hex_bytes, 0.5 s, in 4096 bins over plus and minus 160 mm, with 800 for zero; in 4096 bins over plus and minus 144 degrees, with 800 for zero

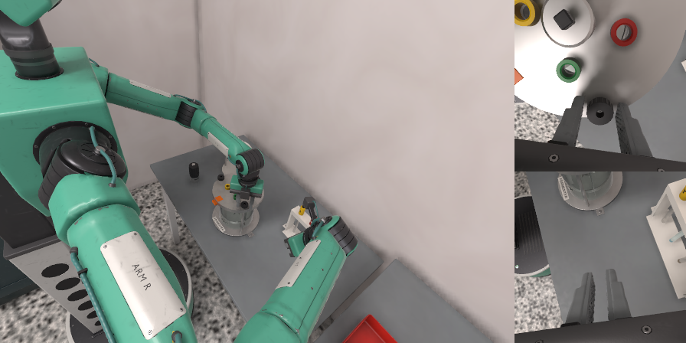R 173 622 388, -24 86 44, 88 0 48, 13. L 36 703 586, 0 100 0, 99 0 -13, 36. Base. Camera 895, 8 67 74, 99 -12 0

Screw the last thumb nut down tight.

800800800800800800E0A7FD8027F5802800711D0E800800800
